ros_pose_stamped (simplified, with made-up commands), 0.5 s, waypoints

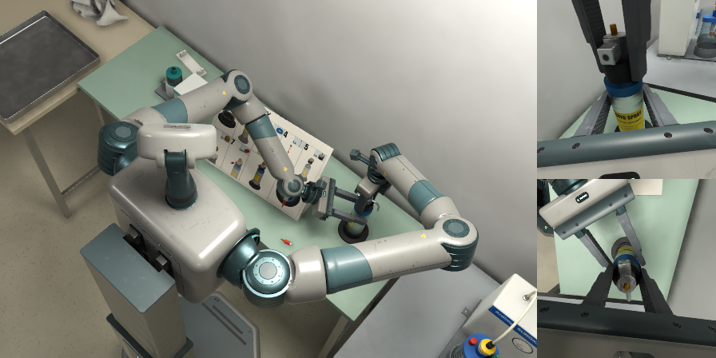R 587 -217 198, 0 0 -100, 100 -4 0, 46. L 589 -221 136, 51 -79 -34, -84 -55 0, 58. Base. Camera -309 -488 1761, 41 30 -86, 67 -74 7
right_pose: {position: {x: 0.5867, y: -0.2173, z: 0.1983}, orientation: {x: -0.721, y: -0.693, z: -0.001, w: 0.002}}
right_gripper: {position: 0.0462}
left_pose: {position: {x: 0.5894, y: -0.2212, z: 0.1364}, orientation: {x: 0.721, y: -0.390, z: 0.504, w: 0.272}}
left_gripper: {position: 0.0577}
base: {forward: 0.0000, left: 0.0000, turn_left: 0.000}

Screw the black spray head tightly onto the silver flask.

right_pose: {position: {x: 0.5859, y: -0.2170, z: 0.1987}, orientation: {x: -0.734, y: -0.679, z: 0.001, w: 0.002}}
right_gripper: {position: 0.0671}
left_pose: {position: {x: 0.5899, y: -0.2212, z: 0.1370}, orientation: {x: 0.725, y: -0.382, z: 0.507, w: 0.267}}
left_gripper: {position: 0.0857}
base: {forward: -0.0004, left: -0.0005, turn_left: 0.000}
